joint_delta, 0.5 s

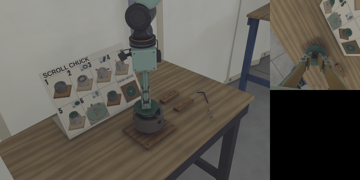R joints 58 37 114 1 29 161, 408 -590 1022, 1 -1 -100, -63 -78 0, 28. Torso joints 223. Camera 922 -4 1597, -52 -65 -56, -75 66 -8

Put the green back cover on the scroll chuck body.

R504504502499502507492
